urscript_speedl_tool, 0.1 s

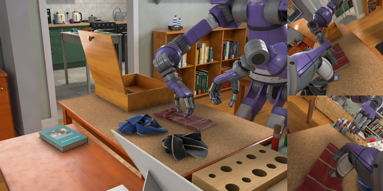R 166 426 1129, 0 100 1, 68 0 -73, 35, tips 15 22 124, 21 72 125, 4 73 125, -13 75 122. L 297 340 1002, 0 100 0, 70 0 -71, 31, tips 15 -24 125, 21 -70 125, 4 -70 125, -13 -70 122. Base. Camera 1239, 0 30 95, 100 1 0

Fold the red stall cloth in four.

speedl(in_tool([0.000, 0.000, 0.000, 0.00, 0.00, 0.00]), a=5) # right
rq_move(153) # right
set_thumb([0.000, 0.000, 0.000]) # right
set_index([0.000, 0.000, 0.000]) # right
set_middle([0.000, 0.000, 0.000]) # right
set_ring([0.000, 0.000, 0.000]) # right
speedl(in_tool([0.000, 0.000, 0.000, 0.00, 0.00, 0.00]), a=5) # left
rq_move(171) # left
set_thumb([0.000, 0.000, 0.000]) # left
set_index([0.000, 0.000, 0.000]) # left
set_middle([0.000, 0.000, 0.000]) # left
set_ring([0.000, 0.000, 0.000]) # left
set_base([0.000, 0.000, 0.00])
